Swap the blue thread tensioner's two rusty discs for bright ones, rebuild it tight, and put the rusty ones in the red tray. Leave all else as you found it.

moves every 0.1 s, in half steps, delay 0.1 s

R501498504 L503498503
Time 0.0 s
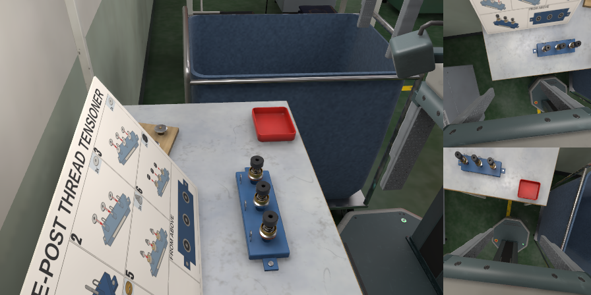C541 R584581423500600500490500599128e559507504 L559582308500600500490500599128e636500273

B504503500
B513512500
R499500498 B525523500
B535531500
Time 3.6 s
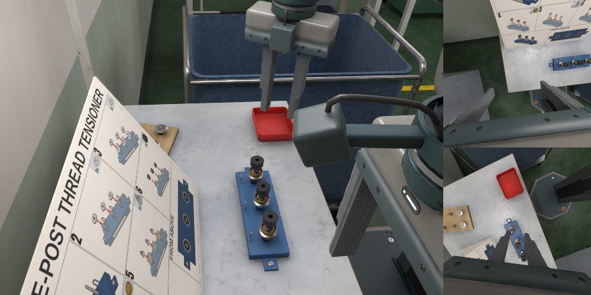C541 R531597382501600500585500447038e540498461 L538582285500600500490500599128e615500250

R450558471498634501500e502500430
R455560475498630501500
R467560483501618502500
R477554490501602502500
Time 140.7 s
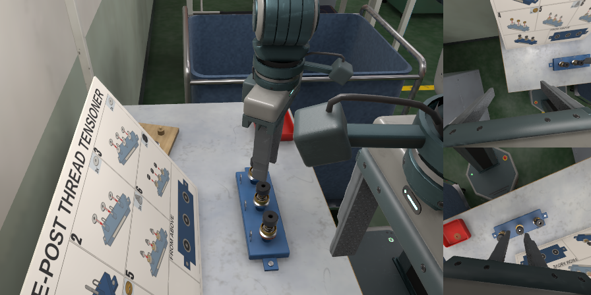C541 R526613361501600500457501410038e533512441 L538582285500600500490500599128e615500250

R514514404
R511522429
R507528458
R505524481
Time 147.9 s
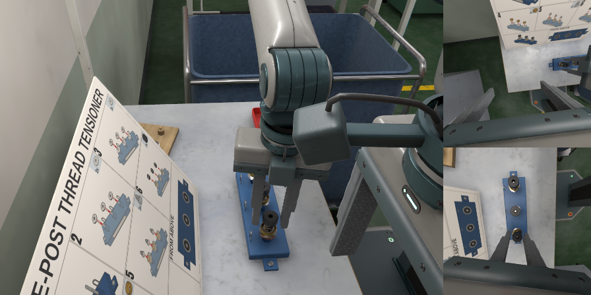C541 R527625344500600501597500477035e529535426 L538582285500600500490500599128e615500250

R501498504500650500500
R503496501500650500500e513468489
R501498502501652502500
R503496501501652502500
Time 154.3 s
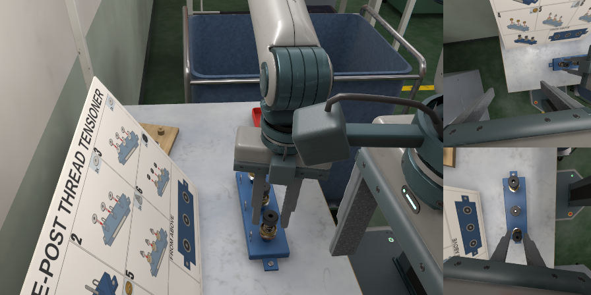C541 R527624344500600501597500477034e529535426 L538582285500600500490500599128e615500250

R501498502500650500500
R501496504500650500500
R501498504500652500500e514466486
R503498503500652500500
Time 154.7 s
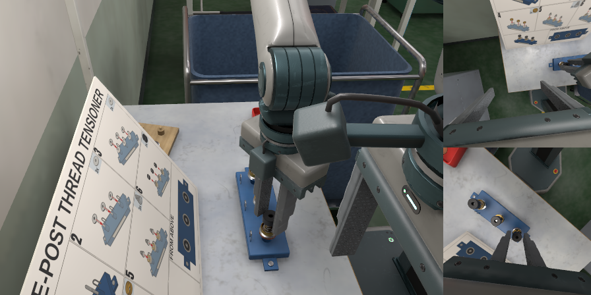C541 R527624344501600501549500413034e530531425 L538582285500600500490500599128e615500250

R503498501500652500500
R503496501500652500500
R501498502500652500500
R501496502501650502500
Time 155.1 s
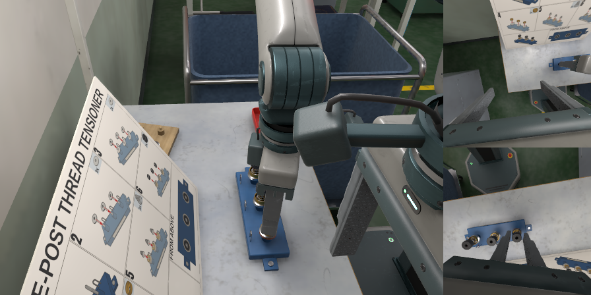C541 R527624344501600500468500405034e533525423 L538582285500600500490500599128e615500250

R501498502500642500500
R503496501500604500500
R501498502500560500500
R501498504
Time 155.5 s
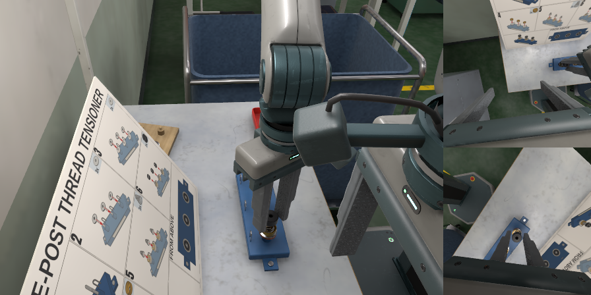C541 R527624344501600499414500449034e536519420 L538582285500600500490500599128e615500250

hold
hold
hold
R503498501500454500465
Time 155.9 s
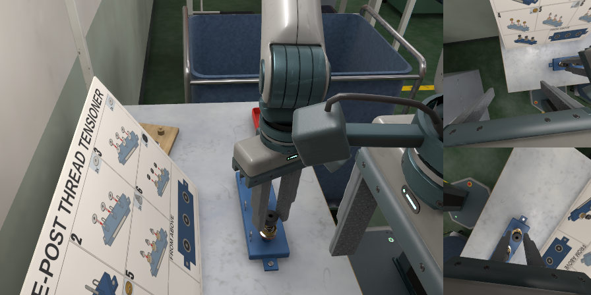C541 R527624344501600500411500455034e537518420 L538582285500600500490500599128e615500250

R503498501500408500500
R501498502500370500500
R501498502500354500500
R501498502500350500500
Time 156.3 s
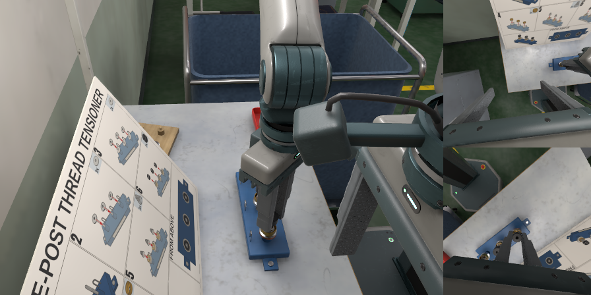C541 R527624344501600500441501419024e535521421 L538582285500600500490500599128e615500250

R501498502500350500500
R501498502499350498500
R501498502499348498500
R501498502499348498500e488536507
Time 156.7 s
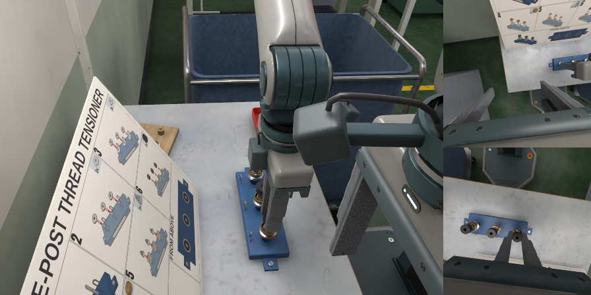C541 R528624344501600501520501402024e532528424 L538582285500600500490500599128e615500250

R501498502498348501500
R501498502498350501500
R500498500498350501500
R500498500499348498500
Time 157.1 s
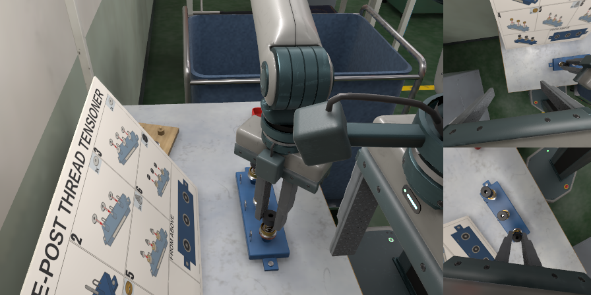C541 R527624344500600501586501449024e530533426 L538582285500600500490500599128e615500250

R500498500499348498500
R500498500499348498500
R502498499499348498500
R502498499499348498500
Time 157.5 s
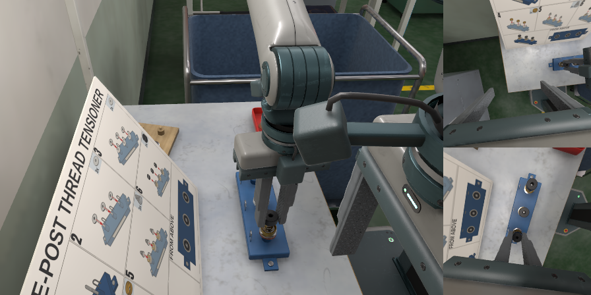C541 R527624344499600501595500530024e528538427 L538582285500600500490500599128e615500250

R502498499499350498500e496520506
R502498499499350498500
R503498501500348500500
R503498501500348500500
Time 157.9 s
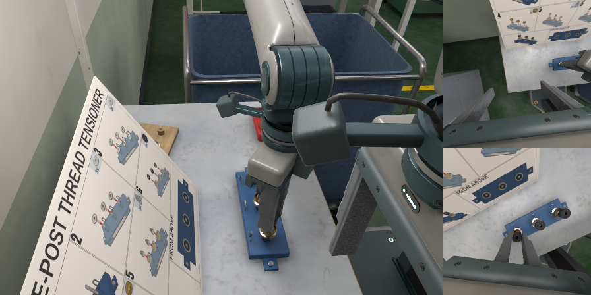C541 R527624344499600500542500591024e528541428 L538582285500600500490500599128e615500250

R503498501500348500500
R503498501500348500500
R503498501500348500500
R503498501500350500500
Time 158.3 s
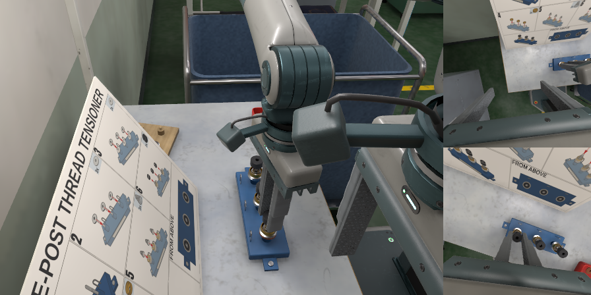C541 R527624344499600500461500592024e527544429 L538582285500600500490500599128e615500250

R503498501500356500500
R503498501500396500500
R503498501500440500500
hold
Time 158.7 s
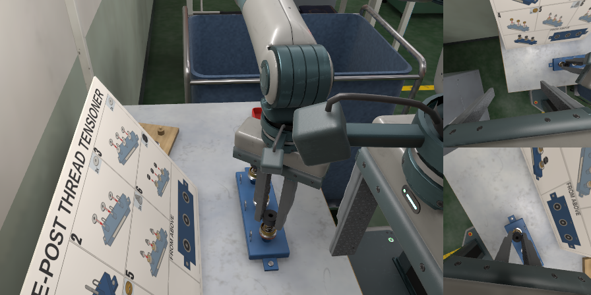C541 R527624344500600499410500544024e526547429 L538582285500600500490500599128e615500250

hold
hold
hold
R501498502500546500511e502492495
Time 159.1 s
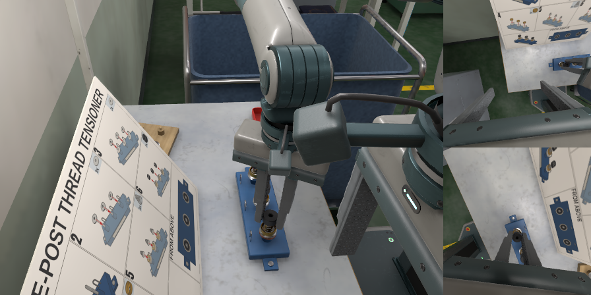C541 R527624344500600499408500538024e526547429 L538582285500600500490500599128e615500250

R501498502500592500500
R501498504500630500500
R501498504500644500500
R501498504500650500500
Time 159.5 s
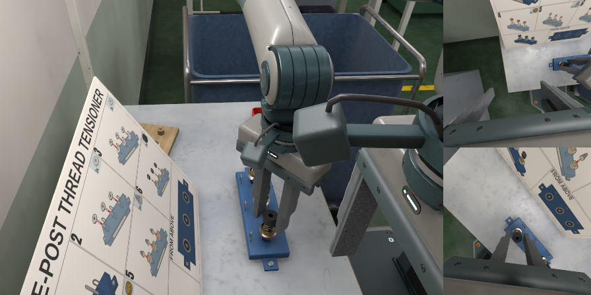C541 R527624344499600500435500576035e527546429 L538582285500600500490500599128e615500250

R501498502500652500500
R503498501500652500500e505482491
R503498501500650500500
R501498504500650500500
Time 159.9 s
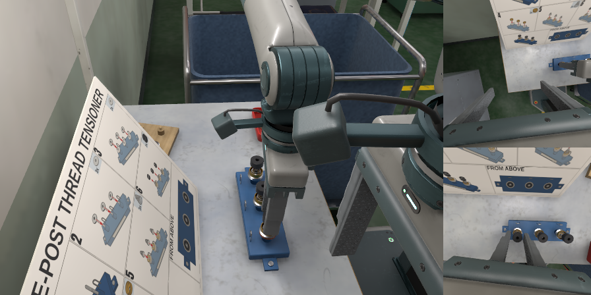C541 R527624344499600500513500599035e527543428 L538582285500600500490500599128e615500250

R503496503498652501500
R503498503498652501500
R503498503500652500500
R501498502500650500500e507478491
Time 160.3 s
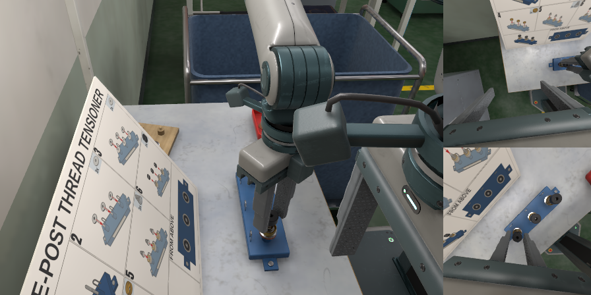C541 R527624344499600501582500557035e528540428 L538582285500600500490500599128e615500250

R501498502500650500500
R501498502500650500500
R503498503500652500500
R503498503500652500500
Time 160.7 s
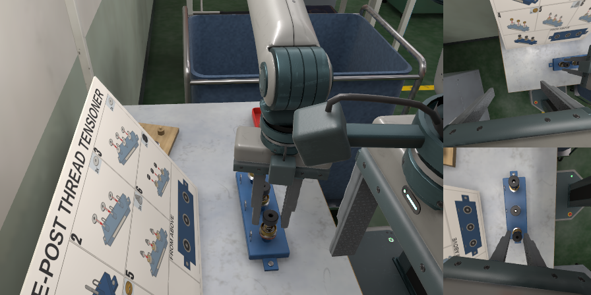C541 R527624344500600501598500478035e529536426 L538582285500600500490500599128e615500250

R503498503500652500500
R501498502501652502500e512470487
R501498502500652500500
R503498501500652500500
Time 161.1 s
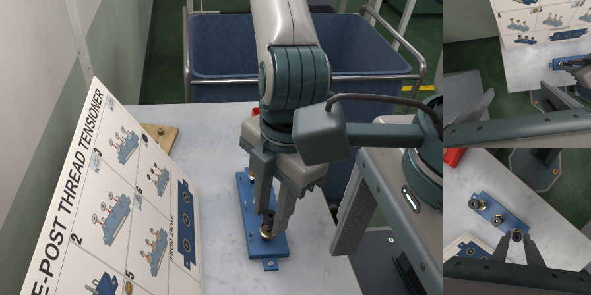C541 R527624344501600501549500413035e530532425 L538582285500600500490500599128e615500250

R503498501500650500500
R503498503500650500500
R501498502501650502500e520460481
R501498502500652500500
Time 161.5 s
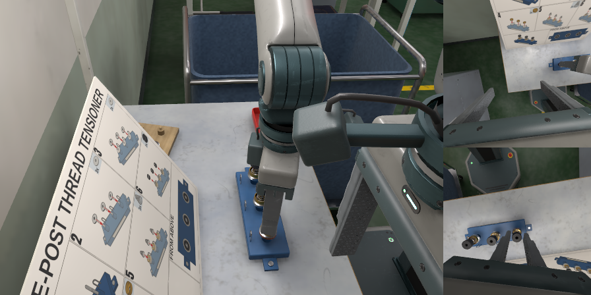C541 R527624344501600500468500405035e532526424 L538582285500600500490500599128e615500250

R501496502500644500500
R501496502500606500500
hold
R501498504500524500500
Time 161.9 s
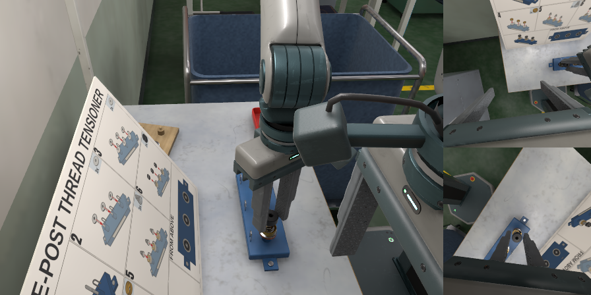C541 R527624344500600499414500450035e536520421 L538582285500600500490500599128e615500250

hold
hold
hold
R503498501
R503498501500474500465
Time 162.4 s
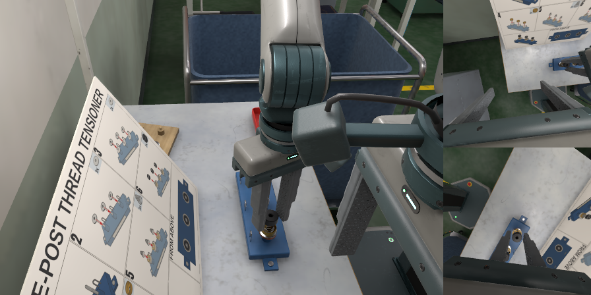C541 R527624344501600499411500455035e536519421 L538582285500600500490500599128e615500250

R503498501500430500500
R501498502500388500500
R501498502500364500500
R501498502500354500500
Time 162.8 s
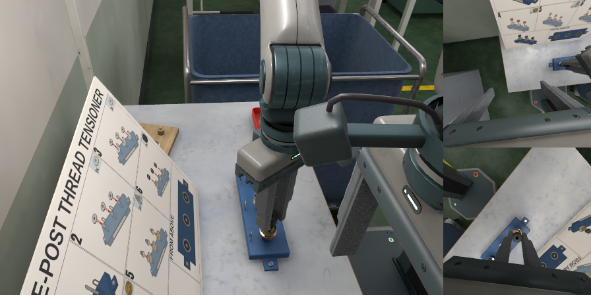C541 R528624344501600500427500431024e535521422 L538582285500600500490500599128e615500250

R501498502500350500500
R501498502498350501500
R501498502500348500500
R501498502500348500500e488536507
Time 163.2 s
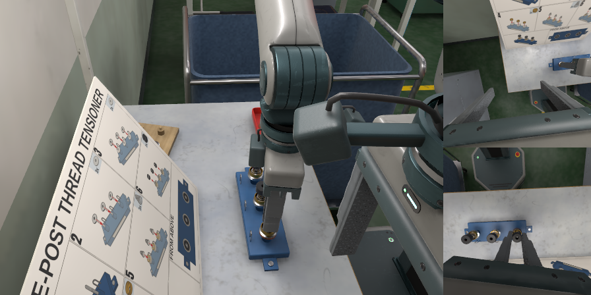C541 R528624344501600501500501400024e532528424 L538582285500600500490500599128e615500250

R501498502500348500500
R500498500499350498500
R500498500499350498500
R500498500499350498500
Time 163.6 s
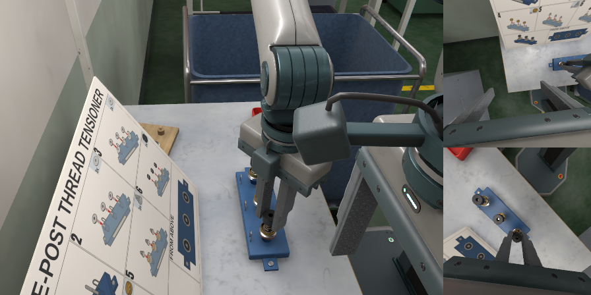C541 R528624344500600501574501433024e530533426 L538582285500600500490500599128e615500250

R500498500498348501500
R500498500498348501500e494524502
R502498499497348499500
R502498499499348498500
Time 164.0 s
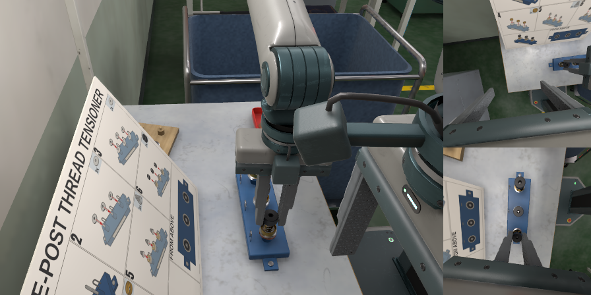C541 R527624344500600501600500509024e528538427 L538582285500600500490500599128e615500250

R502498499499348498500
R502498499499348498500
R502498499499348498500
R502498499500348500500
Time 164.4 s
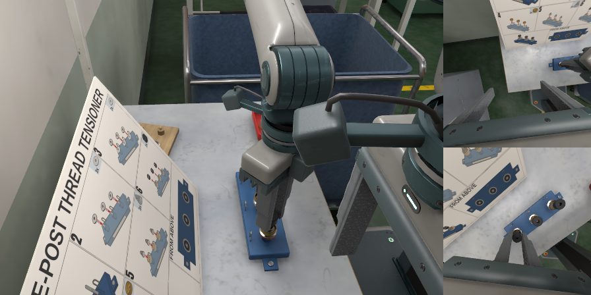C541 R527624344499600501560500580024e528541428 L538582285500600500490500599128e615500250

R503498501500350500500e497518503
R503498501500350500500
R503498501500350500500
R503498501500348500500
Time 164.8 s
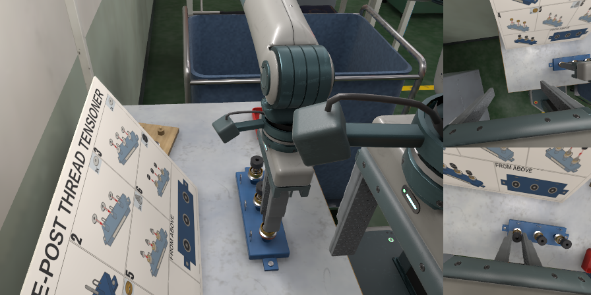C541 R527624344499600500481500598024e527544429 L538582285500600500490500599128e615500250

R503498501500348500500
R503498501500372500500
R503498501500418500500
hold
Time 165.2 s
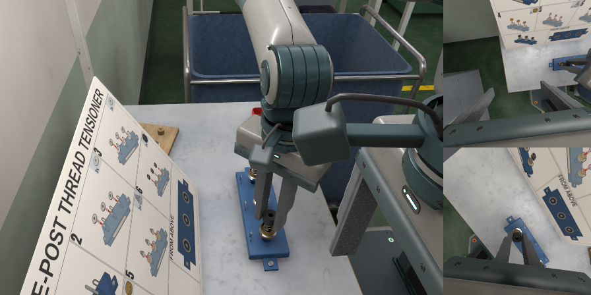C541 R527624344500600499415500553024e526547429 L538582285500600500490500599128e615500250

R503498501500486500500
hold
hold
hold
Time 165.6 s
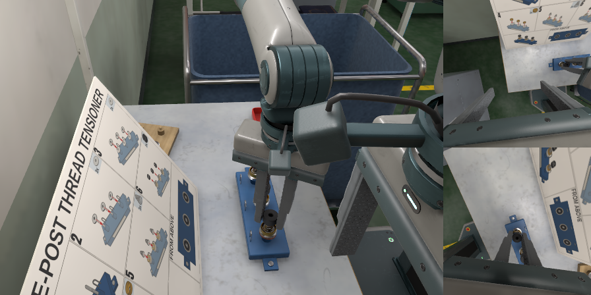C541 R527624344500600499407500538024e526548429 L538582285500600500490500599128e615500250

R501498504500546500510
R501498504500592500500e502488495
R501498504500632500500
R501496502500646500500
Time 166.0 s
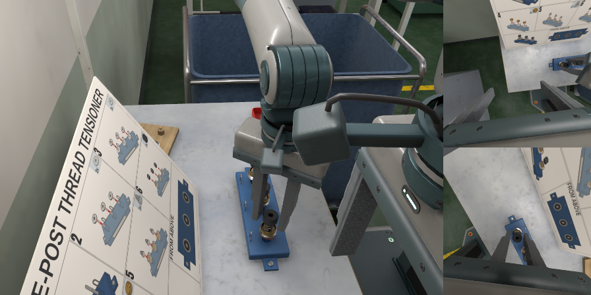C541 R527624344500600499416500554034e526547429 L538582285500600500490500599128e615500250

R501496502500650500500
R501498502500650500500
R503498503500650500500
R503498503500652500500e505482491
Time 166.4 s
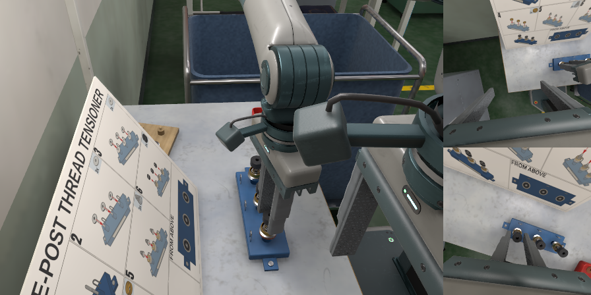C541 R527624344499600500482500598034e527544428 L538582285500600500490500599128e615500250

R501498504500652500500
R501498504500652500500
R503498501498650501500
R503498501500650500500
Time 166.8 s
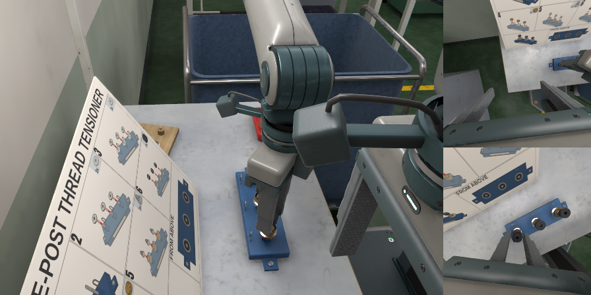C541 R527624344500600501561500580034e528541428 L538582285500600500490500599128e615500250

R503498503500650500500
R503496501500652500500e507476491
R501498504500652500500
R501498504500652500500
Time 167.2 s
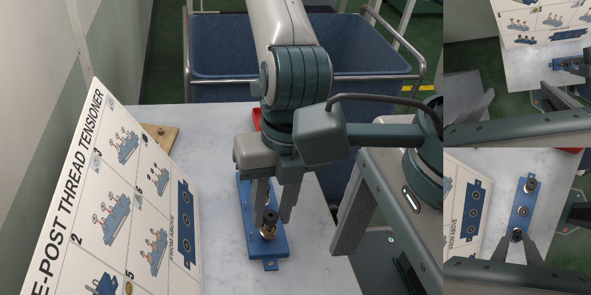C541 R527624344500600501600500509034e528538427 L538582285500600500490500599128e615500250

R501498502500652500500
R503498501500652500500
R503496501501652502500
R503496503501650502500e514466486
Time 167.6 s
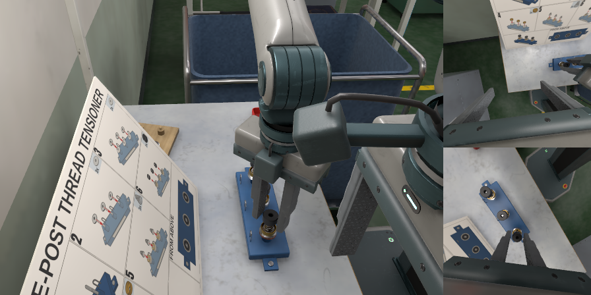C541 R527624344501600501573500432034e529534426 L538582285500600500490500599128e615499250

R503498501500650500500
R501498504500650500500
R501498502500652500500
R501498502500652500500
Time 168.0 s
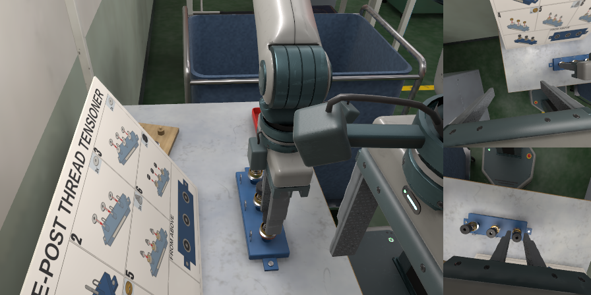C541 R527624344501600500499500400034e531528424 L538582285500600500490500599128e615500250

R503498501500652500500
R501496502500644500500
R501496502500604500500
R501498504500560500500
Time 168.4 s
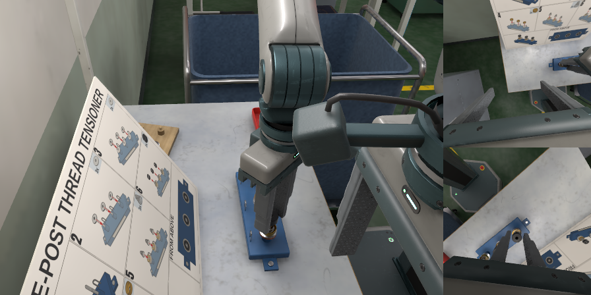C541 R527624344501600500425500433034e534522422 L538582285500600500490500599128e615500250

hold
hold
hold
hold
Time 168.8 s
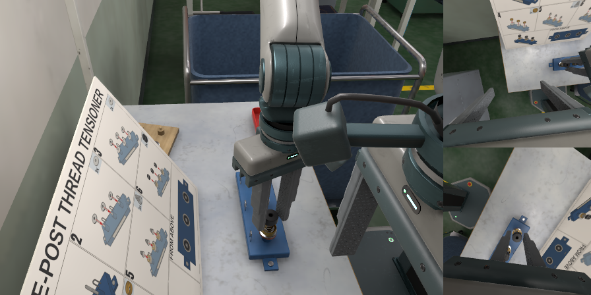C541 R527624344501600499411500455034e535520421 L538582285500600500490500599128e615500250

R503496501500456500465
R503496501500412500500
R501498502500376500500
R501498502500364500500e483538511
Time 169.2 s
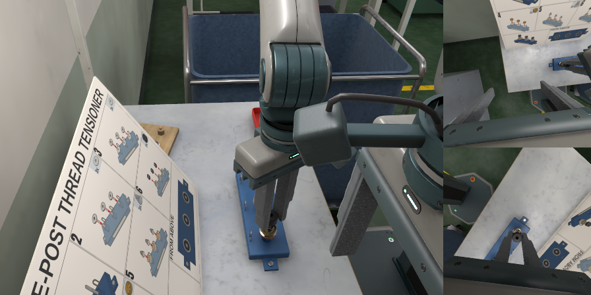C541 R527624344501600500420500440025e535521422 L538582285500600500490500599128e615500250

R501498502500360500500
R501498502500358500500
R501498502500356500500
R501496502500356500500
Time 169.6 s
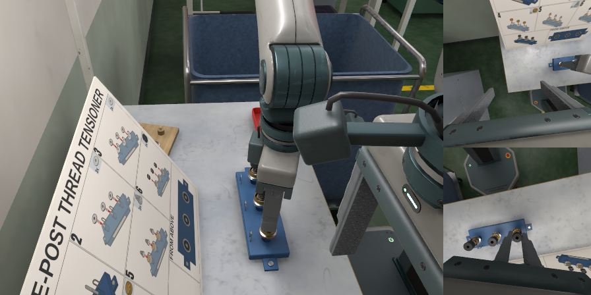C541 R528624344501600500484501401025e532527424 L538582285500600500490500599128e615500250

R501496502500358500500
R501496502500358500500
R501496502500358500500
R501496502499358498500
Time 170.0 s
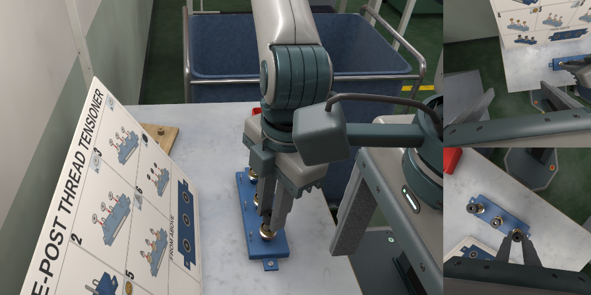C541 R527624344500600501558501419025e530532426 L538582285500600500490500599128e615500250

R500496500499358498500e494524502
R500496500500356500500
R500496500498356501500
R500496500497356499500
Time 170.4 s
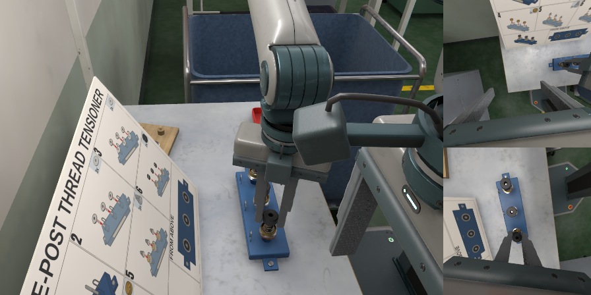C541 R527624344500600501599500484025e529536426 L538582285500600500490500599128e615500250

R502496499499358498500
R502496499500358500500
R502496499500358500500
R502496499500358500500
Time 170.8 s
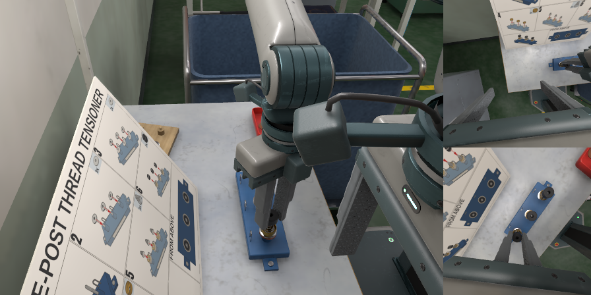C541 R527624344499600501581500559025e528540428 L538582285500600500490500599128e615500250

R503496501500356500500
R503496501500356500500
R503494501500356500500
R503494501500358500500e498512501
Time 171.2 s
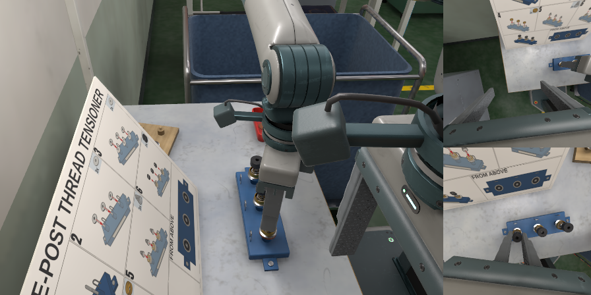C541 R527624344499600500515500599025e527543428 L538582285500600500490500599128e615500250

R503494501500358500500
R503498501500364500500
R501500502500400500500
hold
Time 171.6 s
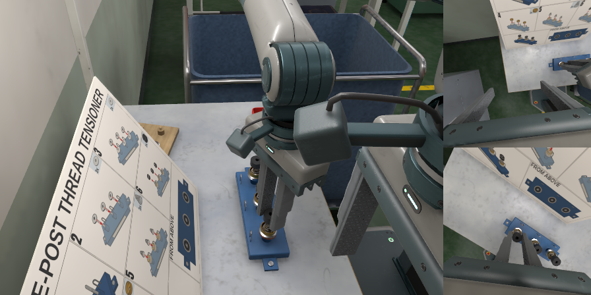C541 R527623344499600499441500581025e527545429 L539582285500600500490500599128e615499250

hold
hold
R503498503500498500500
hold
